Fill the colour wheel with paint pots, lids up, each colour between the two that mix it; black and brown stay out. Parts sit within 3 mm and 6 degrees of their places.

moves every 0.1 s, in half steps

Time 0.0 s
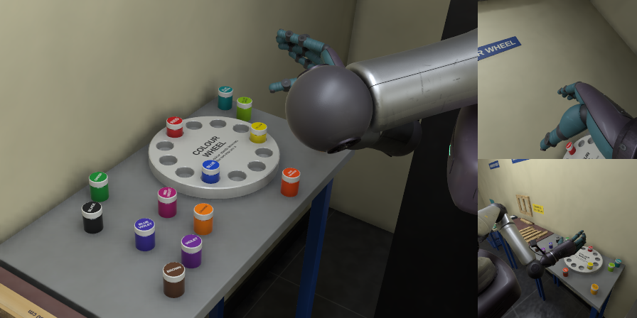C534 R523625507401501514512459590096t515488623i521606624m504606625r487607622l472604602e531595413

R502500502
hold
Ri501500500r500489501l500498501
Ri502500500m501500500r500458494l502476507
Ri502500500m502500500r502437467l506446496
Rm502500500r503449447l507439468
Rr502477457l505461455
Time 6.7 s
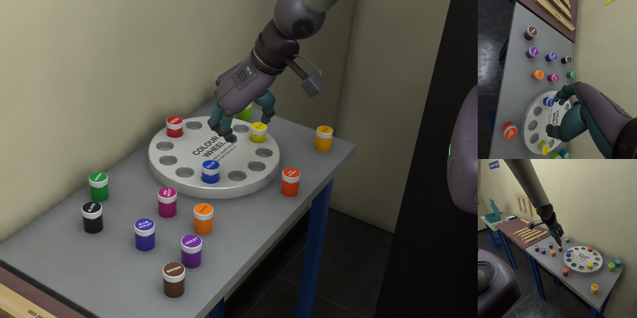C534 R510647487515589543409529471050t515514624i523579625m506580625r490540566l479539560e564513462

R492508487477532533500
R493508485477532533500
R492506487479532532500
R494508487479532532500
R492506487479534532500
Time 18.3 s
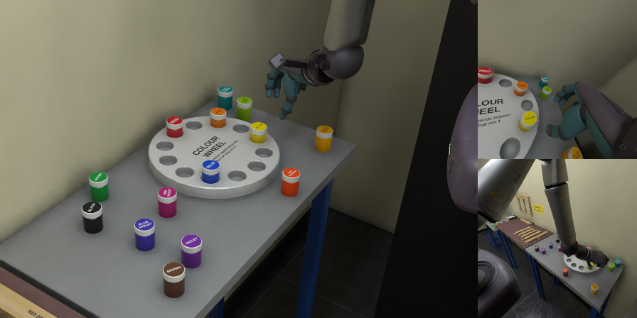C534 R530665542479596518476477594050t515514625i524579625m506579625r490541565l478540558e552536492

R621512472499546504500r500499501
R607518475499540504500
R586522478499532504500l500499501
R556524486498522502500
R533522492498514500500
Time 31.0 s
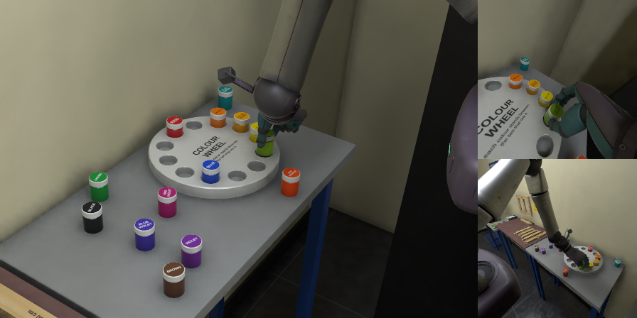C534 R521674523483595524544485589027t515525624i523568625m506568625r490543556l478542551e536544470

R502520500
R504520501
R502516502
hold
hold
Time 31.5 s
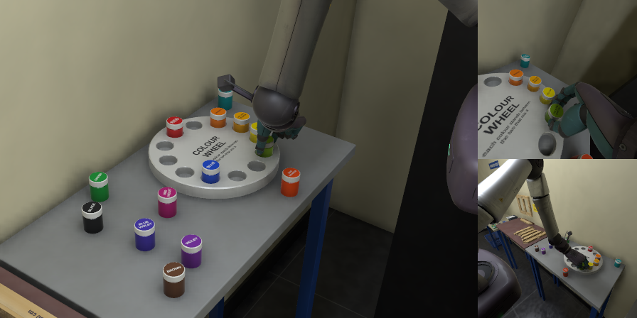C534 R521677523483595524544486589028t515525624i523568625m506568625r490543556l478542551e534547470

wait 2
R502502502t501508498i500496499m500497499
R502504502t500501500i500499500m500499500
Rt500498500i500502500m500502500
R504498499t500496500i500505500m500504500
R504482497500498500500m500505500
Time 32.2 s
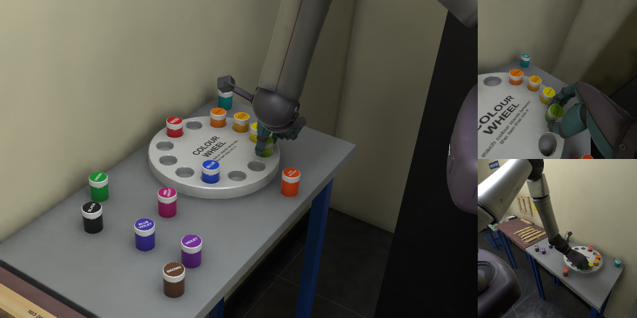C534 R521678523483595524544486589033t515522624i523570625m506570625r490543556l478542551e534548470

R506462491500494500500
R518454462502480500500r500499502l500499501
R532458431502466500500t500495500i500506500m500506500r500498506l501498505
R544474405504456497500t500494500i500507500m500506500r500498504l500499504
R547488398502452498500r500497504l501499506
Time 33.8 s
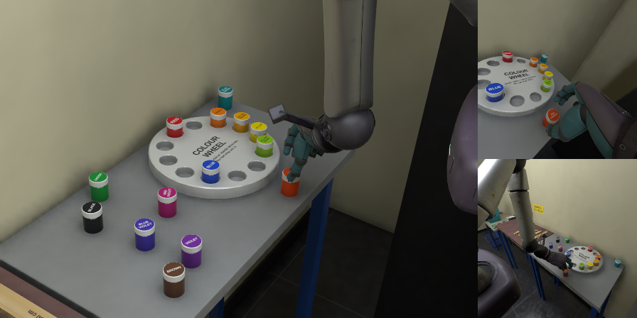C534 R532672497476595518505483598050t515514624i524579625m506579625r490540566l478539559e535541455

R511530516
R508542513500498500500
R508544509
R505538505t500506500i500494500m500494500
R502524502500500500500t500512500i500488500m500488500
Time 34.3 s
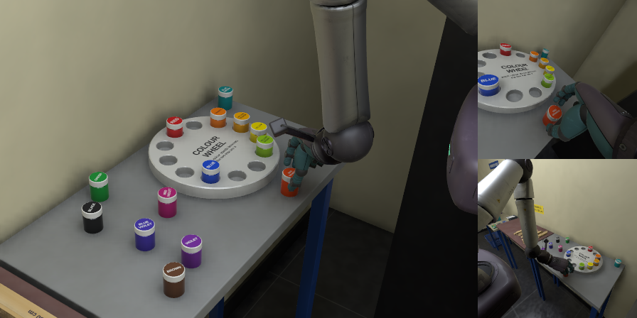C534 R533679499476595517504483598044t515517624i524576625m506576625r490540566l478539559e531550458

R502514502t500512500i500488500m500488500
R502506500t500501500i500499500m500499500
Rt501504499i500499499m500499499r500500499
Rt501510498i499496499m500496498r500500497l501500497
Rt501516496i499492498m500492497
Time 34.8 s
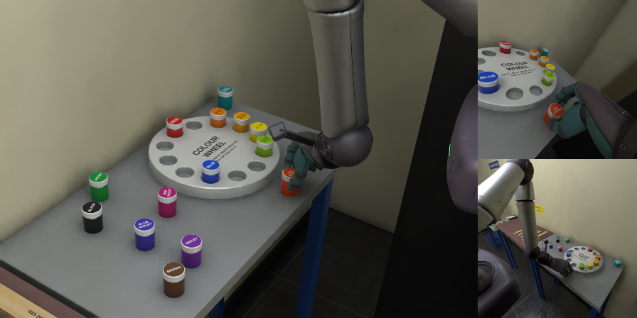C534 R533681499476595518505483598029t515525624i524570625m506569625r490540564l479539558e530552458

Rt501514497i499492499m500493498r500500497
Ri499492498m500493498r500500497l501500498
R502488502l500500498
R502470502r500500497l500500498
R490442514i499493499r500500497l500500498
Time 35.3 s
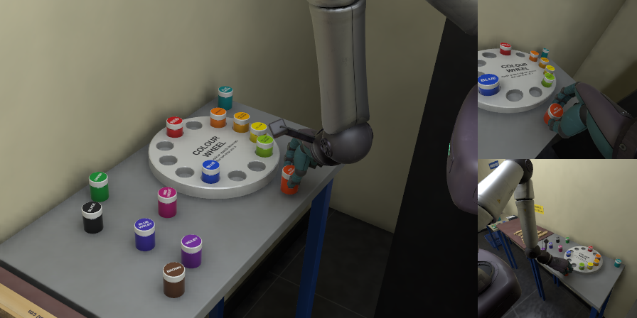C534 R533678499476595518505483598028t515525624i524568625m507568625r490540560l479539555e531550458

R473418531500498500500
R447412556r500501498l500501498
R424424577500496500500
R409446592500496500500
R402466599500496500500t501514496r499501499l500501499
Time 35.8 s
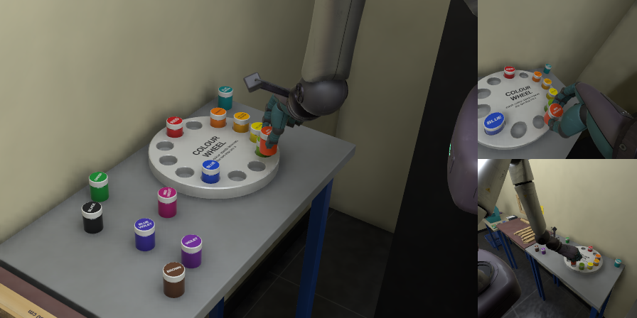C534 R520664512476596517503483599028t515525624i524569625m507568625r490541558l479541552e540535459

R399482604500496500500
R399490604500496500500
R397496604500496500500r500501499l500501499
R397498604500496500500
R398504602500496502500
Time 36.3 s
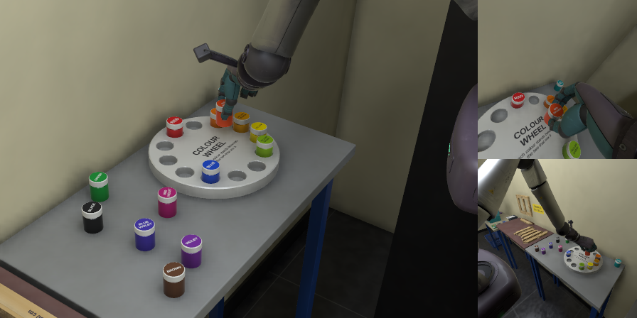C534 R498663533476596516500484599028t515526624i524569625m507568625r490542556l478542551e538539465

R402510599502496502500
R419522582502496502500
R447536554
R476542527
R494538509
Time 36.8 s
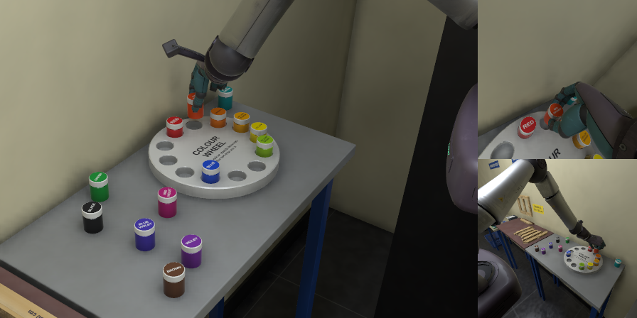C534 R485669546476596516498483598028t515526624i524569625m507568625r490542556l478542551e533551473

R500528500
R502518500
R502512500
R502506500
hold
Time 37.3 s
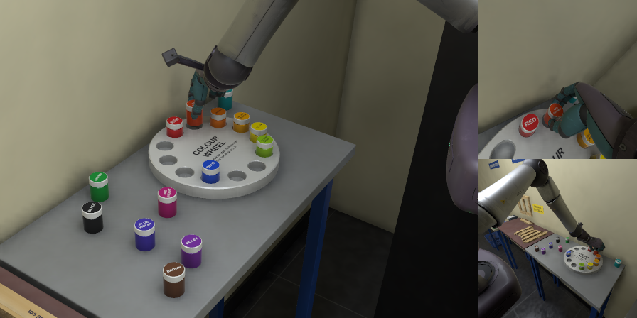C534 R485672546475595516498483598028t515526624i524569625m507568625r490542556l478542551e532555473

hold
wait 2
R502500500496498503500
R504504499497496505500
R504508499497496505500
R504512499
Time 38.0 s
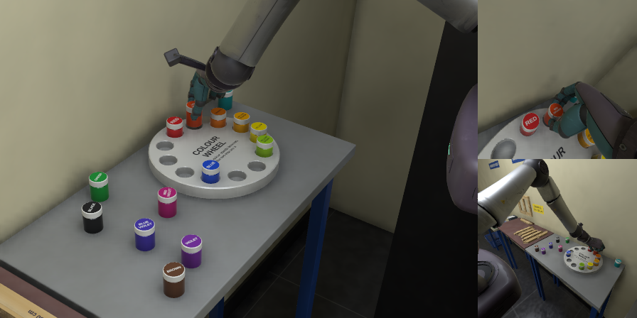C534 R485673546473595515497484599028t515526624i524569625m507568625r490542556l478542551e532555474

R504516499498500502500
R502520500
R502520502
R502516502
hold
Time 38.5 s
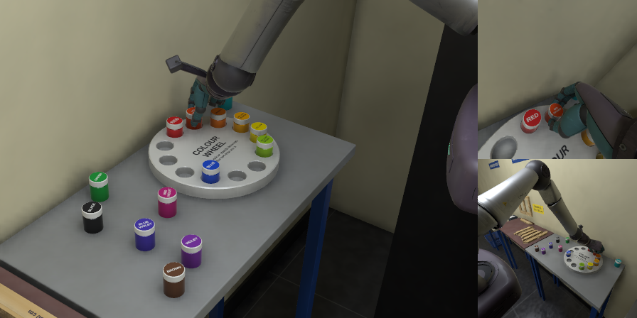C534 R485677546473595514497485599028t515526624i524569625m507568625r490542556l478542551e531558475

R504504499
hold
hold
hold
R502500500t501510498i499494499m499496499r500501500
R502502500t500504500i500498500m500499500
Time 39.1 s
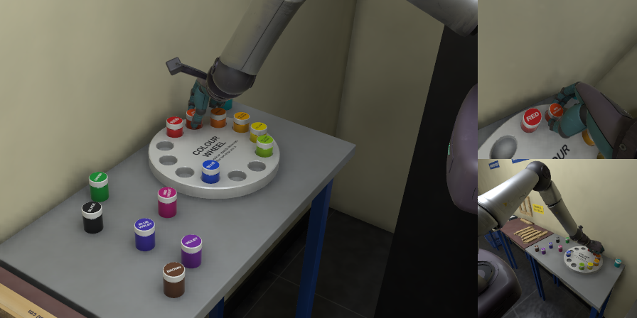C534 R485678546472595514497485599028t515525624i524569625m506568625r490542556l478542551e531558475

Rt500499500i500501500m500501500r500499500
R502500500t500497500i500503500m501503500r500499500
R502486500t500496500i500504500m500504500
R505468505t500497500
R514446524502498500500i500502500m500502500r500499502l500499501
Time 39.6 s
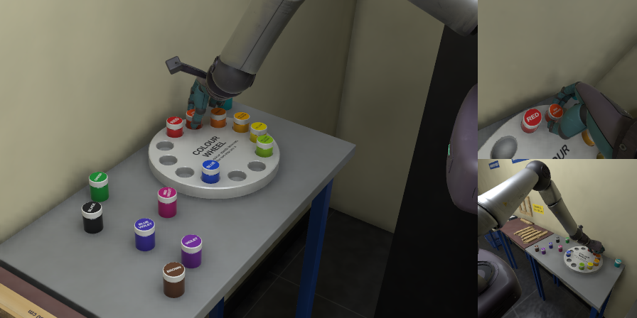C534 R485676546473595514497485599036t515521624i524573626m506572625r490542556l478542551e531557475

R527438548504498497500t500495500i500505500m500505500r500497503l501497503
R542450578506496497500t500494500i500506500m500507500r500499506l500499503
R552472598508496497500l500500504
R558492609508496497500r500500503l501499505
R556502608508496497500r500500502l500500503
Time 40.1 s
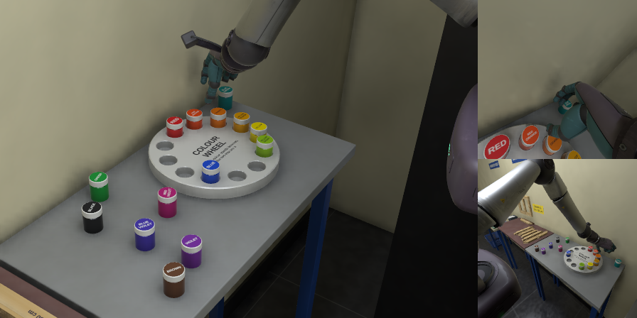C534 R492668561474595517494481598049t514515624i524579626m506579625r490540562l478540556e536552482

R549508593506496497500t501499500r500500502l500500502
R539510572506498497500r500500502l500500502
R527512548r500500502l501499502
R515510528r500500502
R508508511
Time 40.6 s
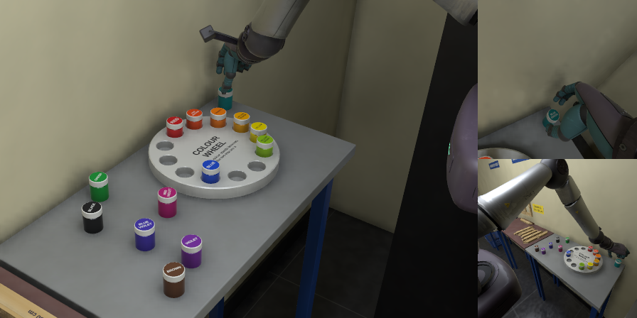C534 R499670575476595520492478597050t515515624i524579626m506579625r490540565l479539559e540556493

hold
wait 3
R502498500
R505502503
R506506513500498500500
R509522517
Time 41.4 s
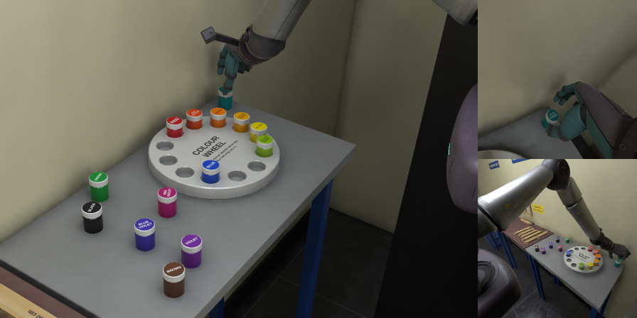C534 R500671576476595520492478597050t515515624i524579626m506579625r490540566l479539560e541557495

R507540517
R506550513
R503546506
R502532502t500512500i500488499m500489500
R502518500
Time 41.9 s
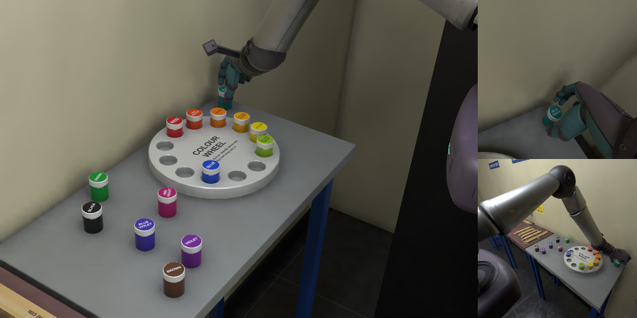C534 R500680579476595519492478597045t515517624i524576626m506577625r490540566l479539560e541564499

R504510499t500511500i500488500m500488500
Rt500503500i500496500m500495500
Rt500501500i499500500m500499500
Rt500507498i499498499m500498499r500500499l500500499
Rt501514497i499495499m500495498r500500497l500500497
Rt501515496i499493498m499494497l501500497
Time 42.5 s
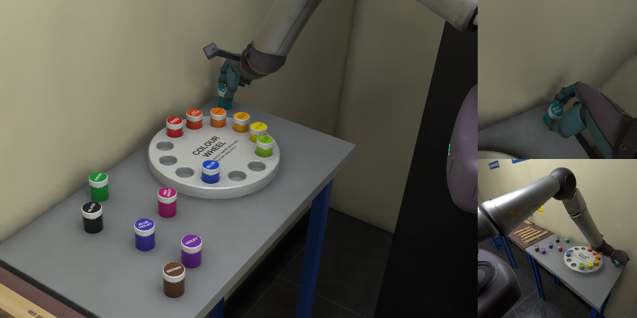C534 R500681579476595520492478597029t515525624i524569625m507569625r490540565l479539558e541565500

R502496500t501515496i499491498m499492497r500500497
R502480500r500500497l501501497
R503458493m500492498
R503430471r500500497l500500498
R508414442r500500497l500500498
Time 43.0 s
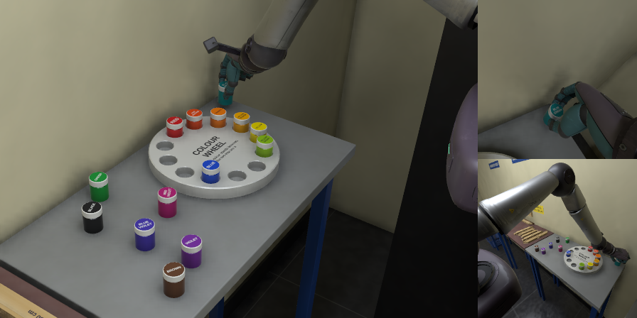C534 R501676578476595520492478597028t515525624i524568625m506568625r490540560l479540554e542560498

R510416409
R511434382
R512456366500498500500m500493498r500501498l500501498
R513472359
R515484357
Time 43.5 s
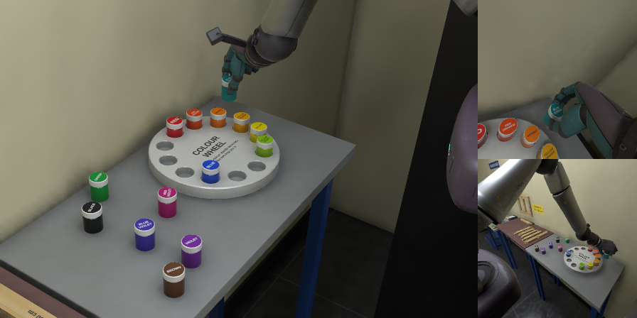C534 R503663556475595520491477597028t515525624i524568625m506568625r491540557l479541552e542543485

R515492355t500515496r499502499l500501499
R515496357
R513500357
R515504357
R515506357
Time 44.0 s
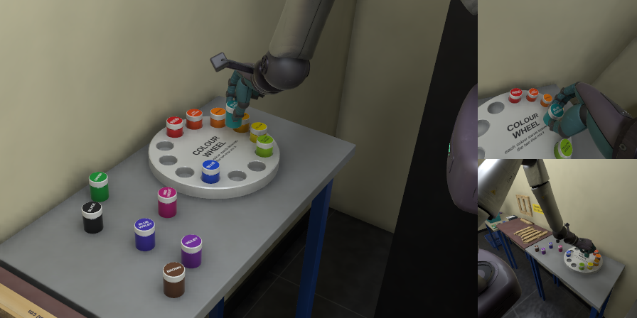C534 R505662527475595520491477597028t515525624i524568625m506568625r490542556l478542551e541537470

R514514361500498500500
R513522372
R511532403
R509538437
R505538471
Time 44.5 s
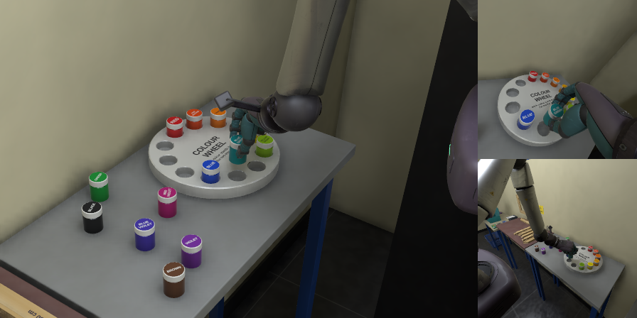C534 R508667503475595520490477597028t515525624i524568625m506568625r490542556l478542551e537539458

R504532489
R502522498
R504514499
R502508502
hold
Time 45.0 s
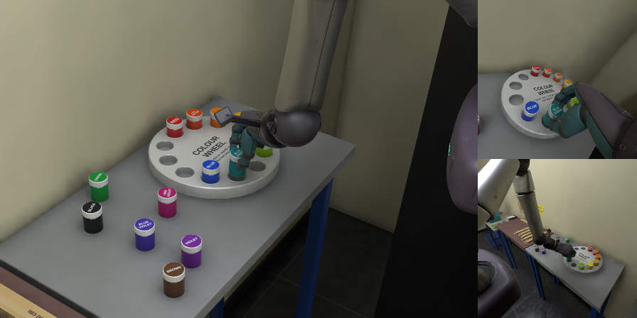C534 R508672501475595520490477597028t515525624i524568625m506568625r490542556l478542551e534543458

hold
hold
hold
R502502502498500498500
R500506502495500497500
R500514502t502515497r500501500
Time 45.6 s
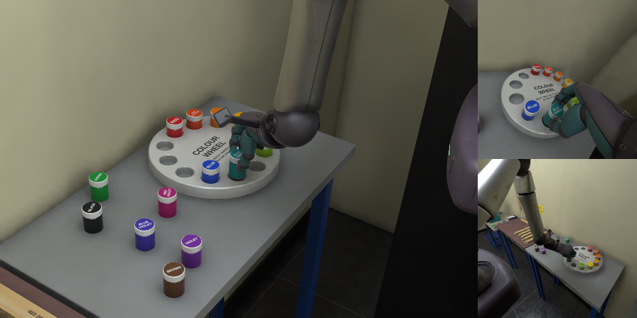C534 R508673501476595519490479597028t515525624i524568625m506568625r490542556l478542551e534543458

R502522502
R502524502
R502520502
hold
hold
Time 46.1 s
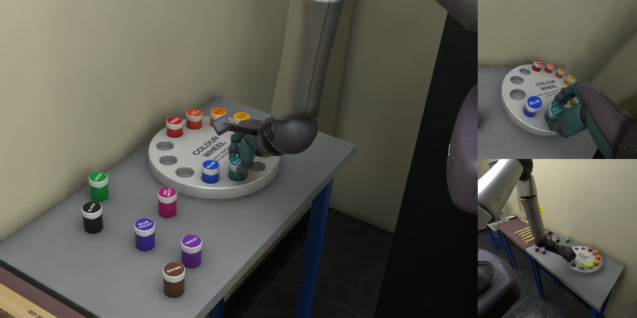C534 R508677501477596518490479597028t515525624i524567625m506567625r490543556l478542551e532547459

R502500500
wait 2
R502502502t501508498i499496499m500496499
Rt501500500i500499500m500499500
R502502502t500498500i500502500m500502500
R502498502t500496500i500504500m500504500
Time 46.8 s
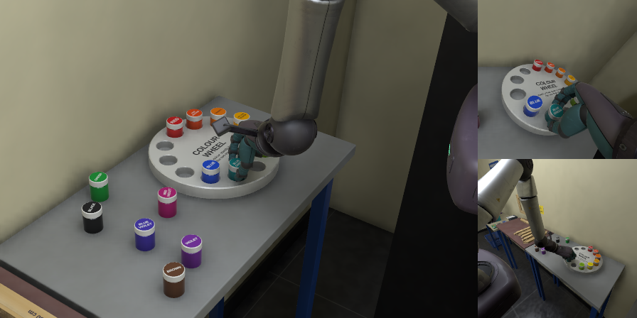C534 R508678501477596518490479597032t515522625i524569625m506569625r490543556l478542551e532548459

R502484500t500496500i500505500m500505500
R499466494
R479452473498502502500t500499500r500498503l500499504
R456448447t500496500i500505500m500505500r500497504l500499503
R433460421496502503500t500495500i500506500m500506500r500498506l501498505
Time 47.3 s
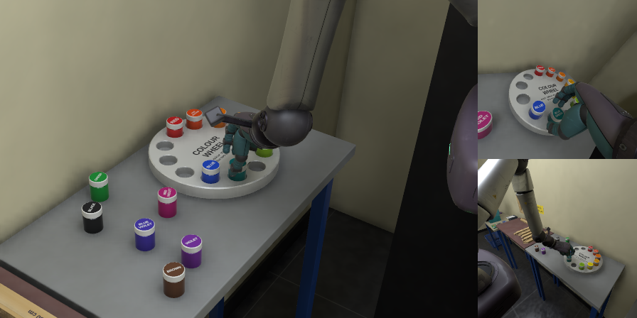C534 R503671497476595517491480598043t515518625i524576625m506575625r490540559l478541554e535542456

R422474404496502503500l500500503
R417488399497504505500l500500503
R414496398497504505500r500500502l500500503
R415500400497504505500r500500502l500500502
R415502400497502505500r500500502
